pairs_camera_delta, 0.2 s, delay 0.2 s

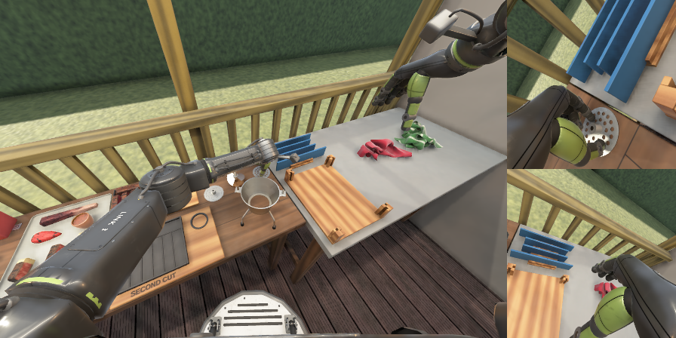R 331 -137 412, 0 69 72, -2 -72 69, 96, tips 15 -12 123, 21 106 124, 4 106 125, -13 107 122, -28 104 102. L 37 4 747, -13 68 72, -8 72 -69, 18, tips 15 -24 124, 15 -70 126, 6 -43 74, -10 -40 66, -21 -39 59. Base. Camera 561, 0 -69 -72

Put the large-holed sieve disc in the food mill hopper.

R: position x=+0 y=+0 z=+0 rotation rx=+0.1 ry=+0.0 rz=+0.0 | L: position x=+0 y=+0 z=+0 grip=-11 thumb thumb_x=+0 thumb_y=-7 thumb_z=+0 index index_x=+0 index_y=+9 index_z=+0 middle middle_x=+0 middle_y=+0 middle_z=+0 ring ring_x=+0 ring_y=+0 ring_z=+0 little little_x=+0 little_y=+0 little_z=+0 | base forward=+0 left=+0 turn_left=+0.0
